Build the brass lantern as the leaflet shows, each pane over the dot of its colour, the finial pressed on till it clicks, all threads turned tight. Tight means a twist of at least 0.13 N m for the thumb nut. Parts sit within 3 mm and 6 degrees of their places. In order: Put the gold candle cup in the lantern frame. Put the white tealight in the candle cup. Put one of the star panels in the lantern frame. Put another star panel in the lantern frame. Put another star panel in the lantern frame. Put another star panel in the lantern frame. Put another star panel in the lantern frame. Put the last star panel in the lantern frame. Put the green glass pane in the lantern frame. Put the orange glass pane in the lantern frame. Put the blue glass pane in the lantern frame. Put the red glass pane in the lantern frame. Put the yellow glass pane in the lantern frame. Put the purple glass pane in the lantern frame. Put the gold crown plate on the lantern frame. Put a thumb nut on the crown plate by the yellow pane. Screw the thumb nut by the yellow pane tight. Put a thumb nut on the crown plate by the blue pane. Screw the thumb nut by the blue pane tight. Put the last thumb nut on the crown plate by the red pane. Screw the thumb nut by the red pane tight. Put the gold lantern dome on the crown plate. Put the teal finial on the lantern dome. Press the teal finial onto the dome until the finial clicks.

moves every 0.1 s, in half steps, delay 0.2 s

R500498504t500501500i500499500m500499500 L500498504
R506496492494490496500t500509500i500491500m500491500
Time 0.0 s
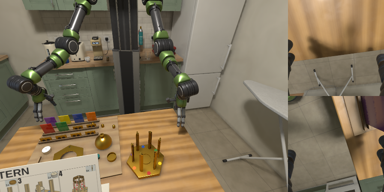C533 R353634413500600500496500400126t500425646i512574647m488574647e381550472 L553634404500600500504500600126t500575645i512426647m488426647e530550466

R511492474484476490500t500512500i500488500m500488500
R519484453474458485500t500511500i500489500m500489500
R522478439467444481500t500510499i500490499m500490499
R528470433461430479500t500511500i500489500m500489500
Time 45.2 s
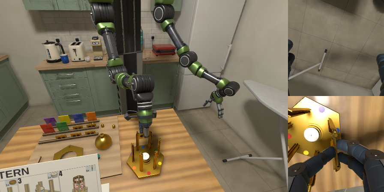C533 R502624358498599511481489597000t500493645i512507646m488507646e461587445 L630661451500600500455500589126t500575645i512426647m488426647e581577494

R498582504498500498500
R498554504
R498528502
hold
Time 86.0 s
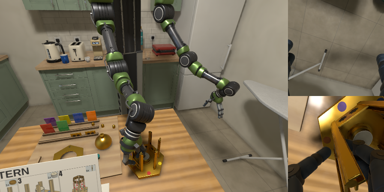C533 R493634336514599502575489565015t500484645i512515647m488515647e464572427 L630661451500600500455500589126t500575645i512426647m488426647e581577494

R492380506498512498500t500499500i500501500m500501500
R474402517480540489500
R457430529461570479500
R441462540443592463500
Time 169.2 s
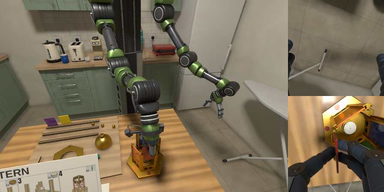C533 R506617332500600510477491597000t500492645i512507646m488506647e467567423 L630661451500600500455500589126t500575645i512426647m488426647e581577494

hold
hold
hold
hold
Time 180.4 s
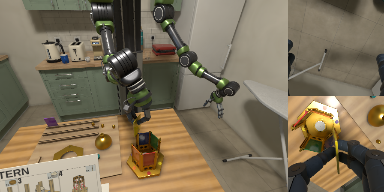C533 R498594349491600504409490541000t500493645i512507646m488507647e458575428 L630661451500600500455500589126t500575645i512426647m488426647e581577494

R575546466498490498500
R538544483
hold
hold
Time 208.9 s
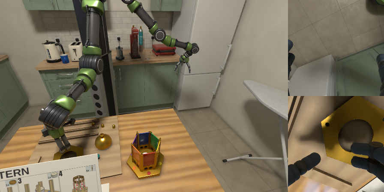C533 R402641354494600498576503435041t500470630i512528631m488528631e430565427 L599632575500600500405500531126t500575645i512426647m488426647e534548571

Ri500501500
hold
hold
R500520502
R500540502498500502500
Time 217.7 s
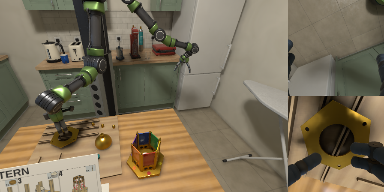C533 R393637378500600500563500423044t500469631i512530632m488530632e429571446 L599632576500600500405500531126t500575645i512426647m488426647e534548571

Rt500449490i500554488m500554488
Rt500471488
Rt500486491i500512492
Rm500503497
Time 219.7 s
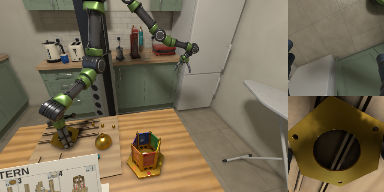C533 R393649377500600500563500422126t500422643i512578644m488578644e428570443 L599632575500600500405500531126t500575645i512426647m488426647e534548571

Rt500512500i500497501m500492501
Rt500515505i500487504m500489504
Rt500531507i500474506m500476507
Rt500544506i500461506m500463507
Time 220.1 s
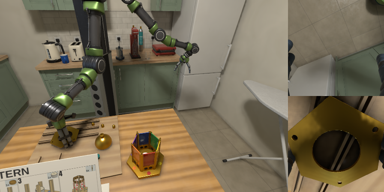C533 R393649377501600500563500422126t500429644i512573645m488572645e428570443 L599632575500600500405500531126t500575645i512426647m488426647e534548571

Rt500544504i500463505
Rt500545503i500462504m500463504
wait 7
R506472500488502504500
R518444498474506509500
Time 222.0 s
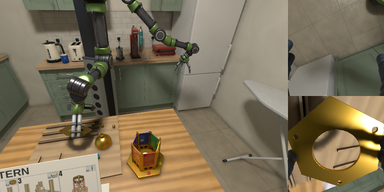C533 R421627370492586449536455418124t500429645i512570646m488571646e435574470 L599632576500600500405500531126t500575645i512426647m488426647e534548571

R651438454492540442500
R653440456498540442500
R655442454506542440500
R655444454510544440500
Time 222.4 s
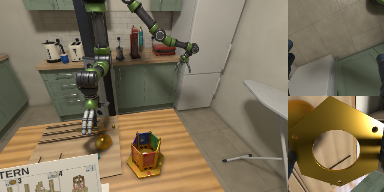C533 R445618363504582443502443418124t500429645i512570646m488570646e435574465 L599632575500600500405500531126t500575645i512426647m488426647e534548571

R657446452514546442500
R657450452521548443500
R659454450531554449500
R659460450543558457500
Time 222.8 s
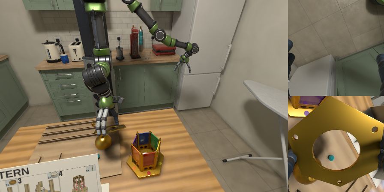C533 R467611356514582445469451419124t500429645i512570646m488570646e436573457 L599632575500600500405500531126t500575645i512426647m488426647e534548571

R651472450563560478500
R639486452582558498500
R607502459584546516500
R575514472575532524500
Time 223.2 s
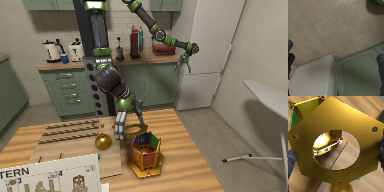C533 R492606349516591462436480425124t500429645i512570646m488570646e443570441 L599632576500600500405500531126t500575645i512426647m488426647e534548571

R538514487551518521500
R516504498
hold
hold
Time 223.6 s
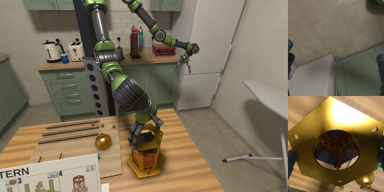C533 R504609345501600498425499434124t500429645i512570646m488570646e455556416 L599632575500600500405500531126t500575645i512426647m488426647e534548571

R498494504
hold
R500508500
R498528500
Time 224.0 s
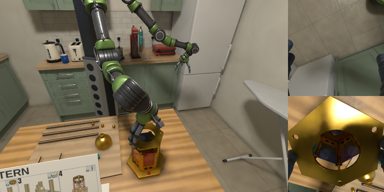C533 R504609346500600500424500435124t500429645i512570646m488570646e457554414 L599632576500600500405500531126t500575645i512426647m488426647e533548571

R498540502
R496538504
R498530504
R498526504
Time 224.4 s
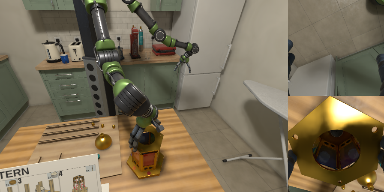C533 R504614345500600500424500435124t500429645i512570646m488570646e457554414 L599632575500600500405500531126t500575645i512426647m488426647e534548571

R498522502t500546503i500464504
hold
hold
hold
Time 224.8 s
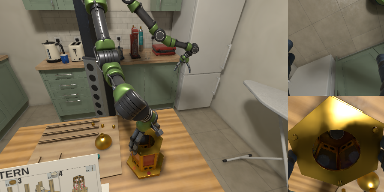C533 R504619345500600500424500435124t500430645i512570646m488571646e457554414 L599632575500600500405500531126t500575645i512426647m488426647e534548571

hold
R498498504t500523504i500482504m500482504
Rt500499500i500500501m500500501
Rt500498500i500501500m500501500
Rt500498500i500502500m500502500
Rt500498501i500503500m500503500
Rt500493498i500507498m500507498
hold
Rt500496498i500503498m500503498
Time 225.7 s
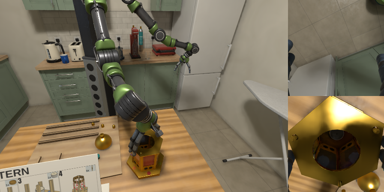C533 R504619345500600500424500435126t500426645i512574646m488575646e457554414 L599632575500600500405500531126t500575645i512426647m488426647e534548571

Rm500500499
hold
hold
hold
hold
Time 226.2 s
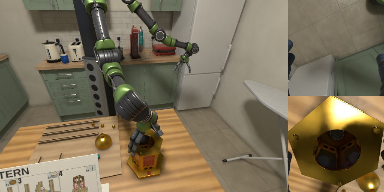C533 R504619346500600500424500435126t500420643i512579643m488579644e457554414 L599632575500600500405500531126t500575645i512426647m488426647e534548571

hold
R498472502
R498448502
R498446502
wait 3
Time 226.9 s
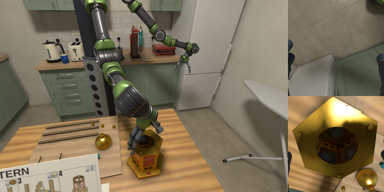C533 R504613345500600499424500435126t500420643i512579643m488579644e457555414 L599632575500600500405500531126t500575645i512426647m488426647e534548571

hold
hold
Ri500499500
Rt500502501i500498501m500499501
Rt500503502i500497502m500497502
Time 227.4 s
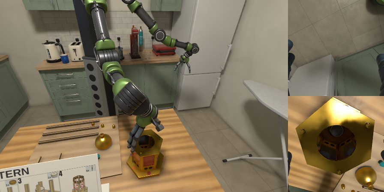C533 R504612346500600500424500435126t500420643i512578644m488579644e457555414 L599632575500600500405500531126t500575645i512426647m488426647e534548571

Rt500504503i500496503m500496503
Rt500504502m500496502
hold
hold
Ri500499500
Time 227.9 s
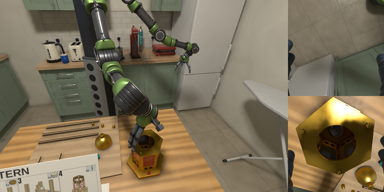C533 R504612346500600500424500435126t500425646i512574647m488574646e457555414 L599632575500600500405500531126t500575645i512426647m488426647e534548571

hold
R496496508488494492500t500508500i500491500m500491500
R495490522465482481500t500512500i500488500m500488500
R487490544441460474500t500511500i500488500m500488500
R480494571421436474500t500510500i500489500m500489500
R470502593418414486500t500511500i500489500m500488500
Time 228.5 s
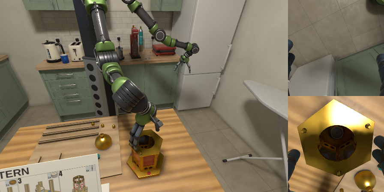C533 R504612347508599486430496429109t500436646i512562647m488562647e453561423 L599632575500600500405500531126t500575645i512426647m488426647e534548571

R463514609422396504500t500510500i500489500m500488500
R455522615433386526500t500510500i500489500m500489500
R449532613443382546500t500510500i500489500m500488500
R439538610452382559500t500510500i500489500m500488500
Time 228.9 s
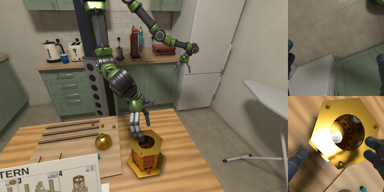C533 R499613362527585455472462412084t500448646i512550647m488549647e443572449 L599632576500600500405500531126t500575645i512426647m488426647e534548571

R431542604456384567500t500511500i500488500m500488500
R421546600462384571500t500511500i500488500m500488500
R410550594468386575500t500511500i500488500m500488500
R400552587478386579500t500512500i500488500m500488500
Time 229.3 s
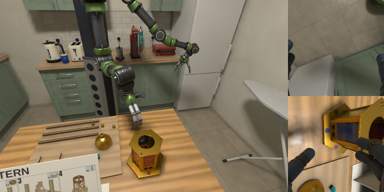C533 R489619378530582451542443430058t500461646i512536647m488535647e435574467 L599632575500600500405500531126t500575645i512426647m488426647e534548571

R392556577492386582500t500513500i500488500m500493500
R386560567514388582500t500506500i500494500m500494500
R383564553538394577500t500506500i500495500m500496500
R393566541554410565500t500507498i500495499m500494499
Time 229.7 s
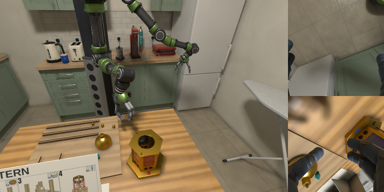C533 R475627390523588458588463472034t500473646i512524647m488525647e427573477 L599632576500600500405500531126t500575645i512426647m488426647e534548571

R413562528559430546500t500503500i500498500m500498500
R438550518549454529500t500501500
R464530509530474515500i500501500
hold
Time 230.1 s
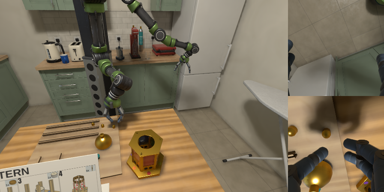C533 R459637397504599491599497514025t500479645i512520647m488520646e427573478 L599632576500600500405500531126t500575645i512426647m488426647e534548571

hold
hold
hold
R498500500
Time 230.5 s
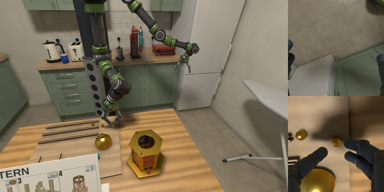C533 R456640398500600500598500521026t500478646i512521647m488521647e429573476 L599632576500600500405500531126t500575645i512426647m488426647e534548571

hold
R498502498
hold
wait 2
R498520500
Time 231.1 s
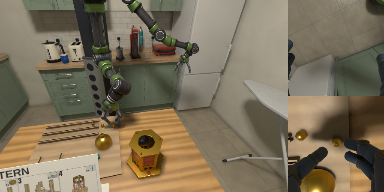C533 R456640398500600500598500521026t500478646i512521647m488521647e429573476 L599632576500600500405500531126t500575645i512426647m488426647e534548571

R496540500
R496552500
R496550500
R498534500
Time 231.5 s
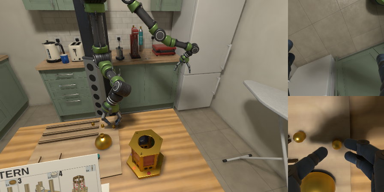C533 R455645398500600500598500521026t500478646i512521647m488521647e430573475 L599632576500600500405500531126t500575645i512426647m488426647e534548571

hold
hold
Rt500505500i500496500m500495500
Ri500495500
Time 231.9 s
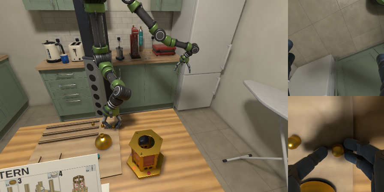C533 R455649398500600500598500521026t500478646i512521647m488521647e430573474 L599632576500600500405500531126t500575645i512426647m488426647e534548571

Rt500506500i500495500m500494500
Rt500507499i500495500m500494500
Rt500507499i500495500m500494500
Rt500507499i500495500m500495500
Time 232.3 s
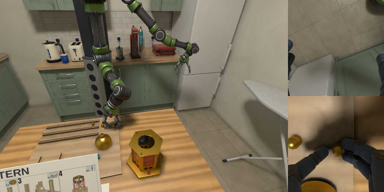C533 R455649398500600500598500521018t500480646i512516647m488515647e430573474 L599632576500600500405500531126t500575645i512426647m488426647e534548571

Rt500507500i500495500
hold
Rt500508497i500496498m500495498
Rt500514493i500492496m500490496
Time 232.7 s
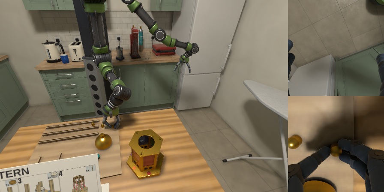C533 R455649398499600500598501521012t500483647i512512647m488511647e430573474 L599632576500600500405500531126t500575645i512426647m488426647e534548571

Rt500516492i500490495m500488495
Ri500489495
Rt500515493i500488494m500488494
Ri500488495m500488495
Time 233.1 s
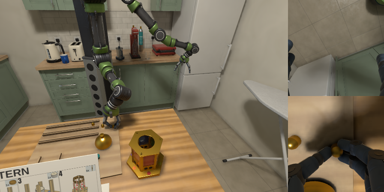C533 R455649398500600500598500521007t500486645i512511646m488509646e430573474 L599632576500600500405500531126t500575645i512426647m488426647e534548571

hold
hold
R508470492500492500500
R524438481500480500500
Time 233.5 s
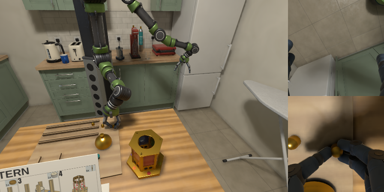C533 R455649398500600500598500521007t500486644i512511646m488509646e430573474 L599632576500600500405500531126t500575645i512426647m488426647e534548571

R551410459500456500500
R576398440500434500500
R598400423500418500500
R610402415500412500500
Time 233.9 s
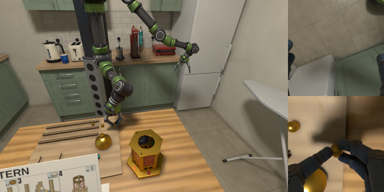C533 R462638393500600500592500539007t500487644i512511646m488509646e431573472 L599632576500600500405500531126t500575645i512426647m488426647e534548571

R614408411500410500500
R616412411500410500500
R618416409500410500500
R620420409500410498500
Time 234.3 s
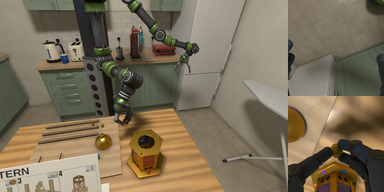C533 R480623380500600501563500578007t500487644i512511646m488509646e439573462 L599632576500600500405500531126t500575645i512426647m488426647e534548571

R620426407500410498500
R622430405498412498500
R623440403498412498500
R624454405498414498500
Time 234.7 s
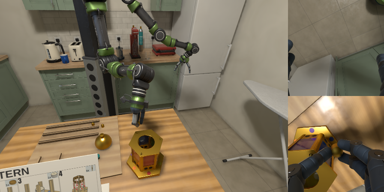C533 R499612365499600501519499598007t500487644i512511646m488509646e449571448 L599632576500600500405500531126t500575645i512426647m488426647e534548571

R606482419498426498500
R580510438498444498500
R547520463500466498500
hold
